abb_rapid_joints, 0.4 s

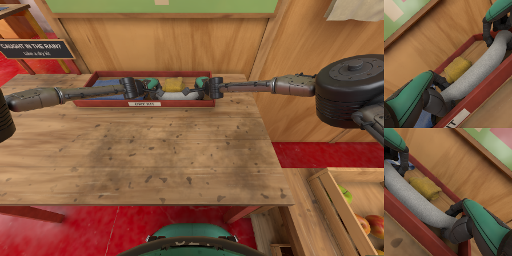R joints 92 15 -120 63 32 -29 89, 702 -34 853, 31 7 -95, 93 19 32, 17, tips 15 29 125, 24 61 125, 7 61 126, -10 41 64, -21 39 58. L joints 88 35 -110 71 33 -23 71, 697 169 851, 30 -7 -95, -93 20 -30, 16, tips 15 -29 125, 24 -59 126, 6 -59 126, -10 -40 64, -22 -40 58. Torso joints 270. Base. Head 0 46. Camera 122 0 1318, 62 0 -78, 0 -100 0
T_ROB_R: MoveAbsJ [92.3,14.8,-120.3,63.0,31.9,-29.1,89.0], vmax, fine, tool0;
T_ROB_R: g_MoveTo 16.9;
T_ROB_R: Set_thumb [15.3,29.1,124.9];
T_ROB_R: Set_index [24.0,60.8,125.5];
T_ROB_R: Set_middle [6.6,61.2,125.6];
T_ROB_R: Set_ring [-9.9,40.8,64.3];
T_ROB_R: Set_little [-21.4,39.1,58.0];
T_ROB_L: MoveAbsJ [87.8,35.5,-110.4,71.0,33.1,-22.9,71.5], vmax, fine, tool0;
T_ROB_L: g_MoveTo 15.5;
T_ROB_L: Set_thumb [15.5,-28.8,124.5];
T_ROB_L: Set_index [24.0,-59.3,125.6];
T_ROB_L: Set_middle [6.4,-59.3,126.0];
T_ROB_L: Set_ring [-9.8,-40.1,64.5];
T_ROB_L: Set_little [-21.5,-39.5,58.2];
Set_torso [270.4];
Set_base [0.0,0.0,0.0];
Set_head [0.0,45.8];

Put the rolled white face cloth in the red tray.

T_ROB_R: MoveAbsJ [92.5,14.6,-120.4,62.7,32.6,-28.9,88.4], vmax, fine, tool0;
T_ROB_R: g_MoveTo 23.4;
T_ROB_R: Set_thumb [15.4,29.7,124.1];
T_ROB_R: Set_index [23.2,64.5,125.7];
T_ROB_R: Set_middle [6.7,64.4,125.5];
T_ROB_R: Set_ring [-9.8,40.7,65.5];
T_ROB_R: Set_little [-21.4,39.1,59.0];
T_ROB_L: MoveAbsJ [87.9,35.4,-110.3,70.8,33.2,-22.8,71.3], vmax, fine, tool0;
T_ROB_L: g_MoveTo 23.0;
T_ROB_L: Set_thumb [15.4,-29.4,124.7];
T_ROB_L: Set_index [24.1,-64.7,125.7];
T_ROB_L: Set_middle [6.5,-64.1,125.5];
T_ROB_L: Set_ring [-9.8,-40.1,65.3];
T_ROB_L: Set_little [-21.4,-39.5,59.0];
Set_base [-0.1,0.0,0.0];
